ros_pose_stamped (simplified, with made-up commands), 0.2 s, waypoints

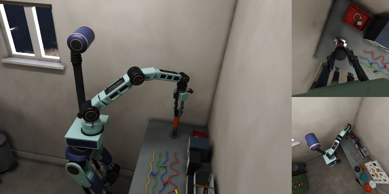R 594 279 226, -1 0 -100, 61 -79 -1, 41. Base. Camera 474 -1111 1186, -8 85 -52, 99 12 4
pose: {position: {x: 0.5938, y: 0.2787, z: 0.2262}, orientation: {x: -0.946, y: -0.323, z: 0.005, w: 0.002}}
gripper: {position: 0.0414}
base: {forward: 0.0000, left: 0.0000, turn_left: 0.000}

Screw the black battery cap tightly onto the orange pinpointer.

pose: {position: {x: 0.5946, y: 0.2793, z: 0.2242}, orientation: {x: -0.946, y: -0.323, z: 0.004, w: -0.002}}
gripper: {position: 0.0556}
base: {forward: -0.0001, left: -0.0001, turn_left: 0.000}
